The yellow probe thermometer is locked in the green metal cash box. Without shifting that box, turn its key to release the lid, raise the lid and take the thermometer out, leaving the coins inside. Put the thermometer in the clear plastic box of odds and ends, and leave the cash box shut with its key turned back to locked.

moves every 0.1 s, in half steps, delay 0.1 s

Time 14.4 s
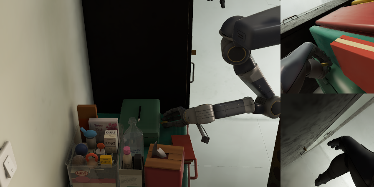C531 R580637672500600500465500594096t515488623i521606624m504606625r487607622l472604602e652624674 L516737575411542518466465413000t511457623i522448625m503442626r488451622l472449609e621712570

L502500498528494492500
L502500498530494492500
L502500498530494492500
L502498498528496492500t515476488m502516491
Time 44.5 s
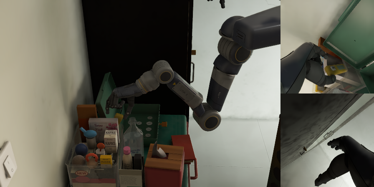C531 R580637672500600500465500594096t515488623i521606624m504606625r487607622l472604602e652624674 L469698543466590473594533491034t515487624i515420625m507456574r491460566l478461558e558719563

L523414537510502497500
L516414553518506495500
L500428564524508492500
L477444572524508492500
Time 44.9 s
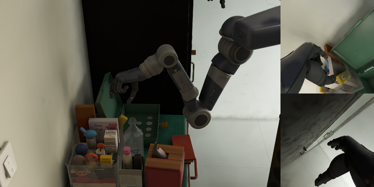C531 R580637672500600500465500594096t515488623i521606624m504606625r487607622l472604602e652624674 L473683551467592481594532491034t515487624i515420625m507456574r491460566l479461559e545713561

L455462575522506494500
L441480574518506495500
L440492562514504497500
L453496545510502499500
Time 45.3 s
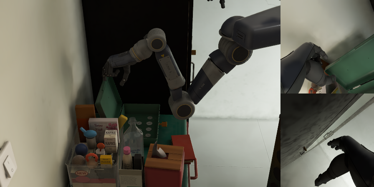C531 R580637672500600500465500594096t515488623i521606624m504606625r487607622l472604602e652624674 L464675568472596497596528491034t515487624i515420625m507456574r491460566l479461559e531703564

L472496528506502500500e490490507
L491496511e496496498
hold
hold
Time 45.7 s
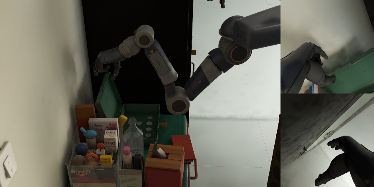C531 R580637672500600500465500594096t515488623i521606624m504606625r487607622l472604602e652624674 L457674575473596502596527491034t515487624i515420625m507456574r491460566l479461559e528701567

hold
Li500498500m500500501
Lt500506501i501492501m499499512r500501505l500500501
Lt500515501i503486501m498490532r499499524l501502514
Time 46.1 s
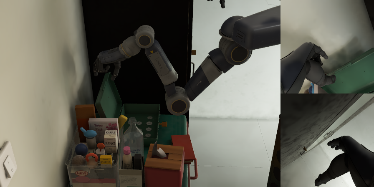C531 R580637672500600500465500594096t515488623i521606624m504606625r487607622l472604602e652624674 L457674575473596502596527491034t515487624i515419625m507456574r491460566l479461559e528701566

Lt500520499i505479499m497461547r497473550l499491537
Lt500519498i505482498m498441538r497445551l495459547
Lm499448519r497436530l491434528
Lm501475503r500456507l492444506
